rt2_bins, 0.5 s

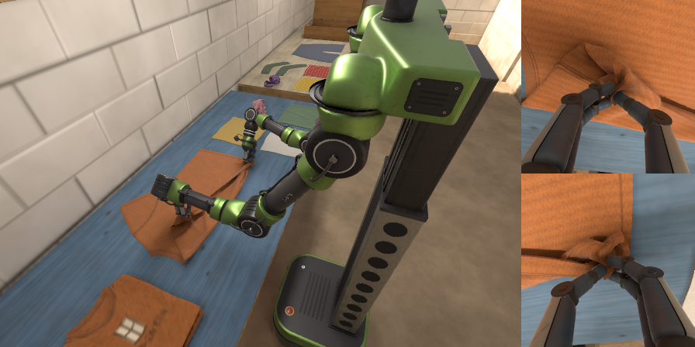R 541 -292 845, 0 0 -100, -5 -100 0, 0, tips 0 -8 145, 12 8 146, -12 5 145. L 626 157 874, 1 0 -100, 14 -99 0, 0, tips 0 15 144, 12 0 146, -12 -1 145. Base. Camera 54 693 1725, 30 -69 -67, -93 -38 -2

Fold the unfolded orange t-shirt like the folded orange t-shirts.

0 120 128 139 128 128 126 255 128 128 128 128 128 128 128 128 128 97 129 159 127 128 140 255 128 128 128 128 128 128 128 128 128 128 128 128
